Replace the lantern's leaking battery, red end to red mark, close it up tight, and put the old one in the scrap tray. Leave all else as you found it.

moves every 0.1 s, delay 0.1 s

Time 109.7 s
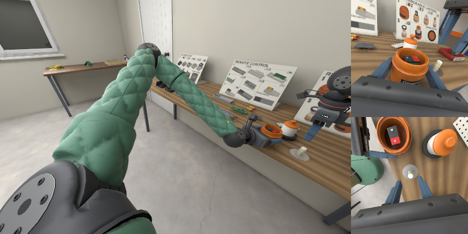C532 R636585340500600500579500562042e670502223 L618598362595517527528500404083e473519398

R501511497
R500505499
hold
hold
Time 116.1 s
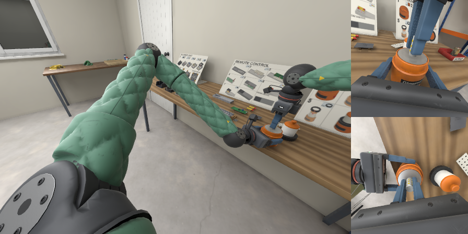C533 R615587361500600500579500562017e660501246 L618598361595517527528500404083e474519398

R500499499
hold
hold
hold
R500499499500500500517
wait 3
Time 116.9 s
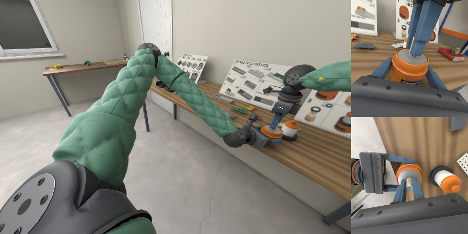C533 R616587361500600500579500562027e660502247 L618598361595517527528500404083e474519398

hold
R500498498
R500495498
R500490498
R500479499
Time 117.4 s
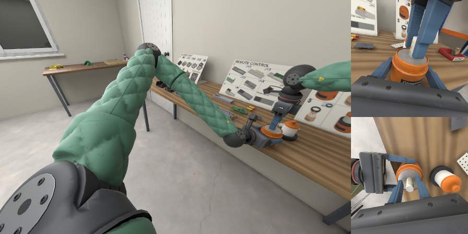C533 R615587361500600500579500562034e660501246 L618598361595517527528500404083e474519398

R500465499
R502461500501496501540
R505470501502490502540e503501496
R513482504504479505540e510515496
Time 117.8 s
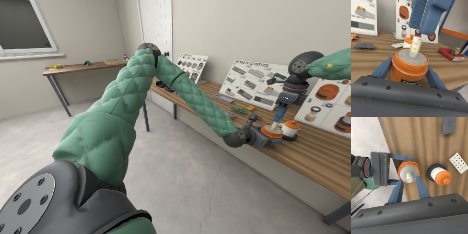C533 R616576361500600500578500563042e660498244 L618598361595517527528500404083e474519398

R520491507506466508526e518530496
R525498507506458510500
R526499508505454511500
R525499507504453512500
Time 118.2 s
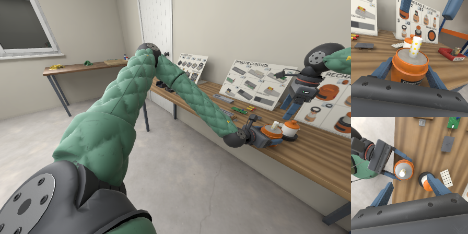C533 R624571365486599504537501593090e668511241 L618598361595517527528500404083e474519398

R525498506502452513500e506542520
R527498505499451513500e498537528
R528498505497451513500e490532538
R526503504495454511500e484527543
